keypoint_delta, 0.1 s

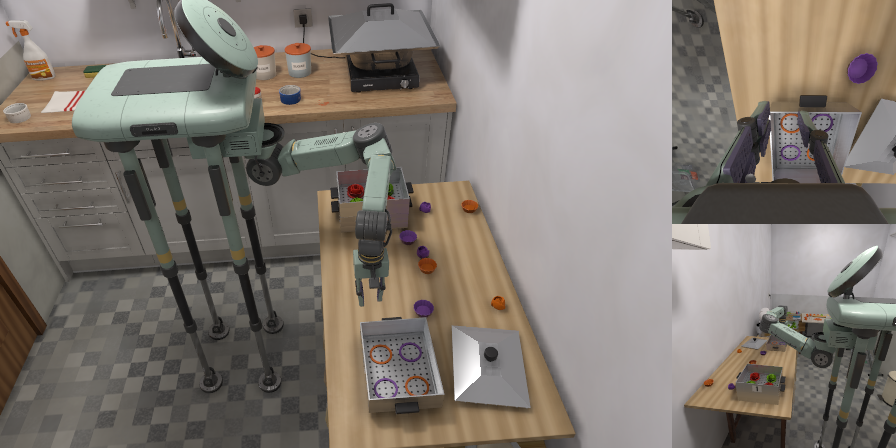R 45 1038 888, -1 100 0, 100 1 6, 36. Base. Camera 1311, -3 66 75, 100 4 0

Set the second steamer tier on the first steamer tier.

R491507444502500497502500497 B500500500
